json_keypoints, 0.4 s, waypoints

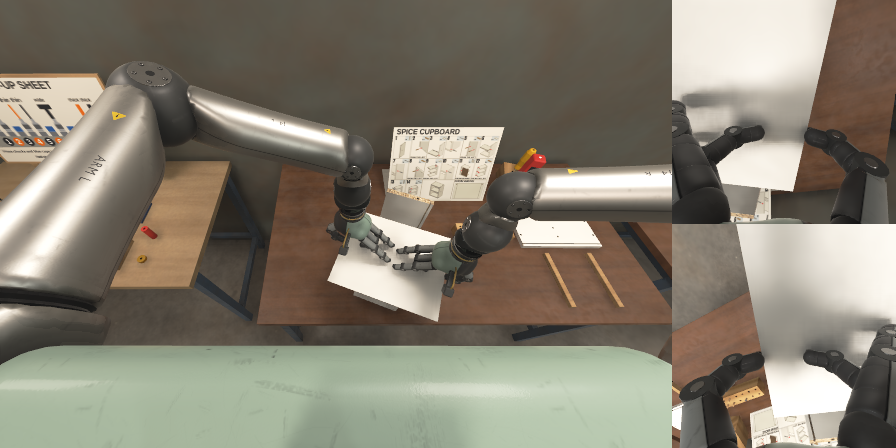R 358 -259 249, 4 4 -100, 35 93 5, 40, tips 0 -30 130, 23 101 131, 0 28 130, -23 103 129. L 447 -47 249, -1 -6 -100, 34 94 -6, 41, tips 0 31 130, 23 -103 129, 0 -28 131, -23 -103 129. Base. Head 0 57. Camera 125 -2 855, 54 0 -84, 0 -100 0
{"right": {"points": [353.1, -263.8, 368.9, 347.0, -287.1, 247.6, 368.3, -230.7, 250.7], "thumb": [0.0, -30.1, 129.7], "index": [23.0, 101.2, 130.5], "middle": [0.0, 28.0, 130.5], "ring": [-23.0, 102.5, 128.9]}, "left": {"points": [448.4, -40.3, 368.7, 457.7, -18.5, 247.1, 436.7, -76.1, 250.7], "thumb": [0.0, 30.9, 130.1], "index": [23.0, -102.6, 129.0], "middle": [0.0, -28.2, 131.0], "ring": [-23.0, -102.8, 129.0]}, "base": [0.0, 0.0, 0.000], "head": [0.001, 1.000]}

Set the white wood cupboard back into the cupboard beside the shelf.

{"right": {"points": [357.1, -257.4, 368.7, 354.8, -272.6, 247.5, 370.8, -229.7, 250.5], "thumb": [0.0, -10.9, 119.4], "index": [23.0, 103.0, 128.7], "middle": [0.0, 27.6, 131.1], "ring": [-23.0, 102.5, 129.6]}, "left": {"points": [444.3, -49.0, 368.8, 450.3, -36.0, 247.4, 434.4, -79.2, 250.8], "thumb": [0.0, 12.2, 120.4], "index": [23.0, -103.2, 128.6], "middle": [0.0, -27.4, 130.3], "ring": [-23.0, -102.4, 128.8]}}
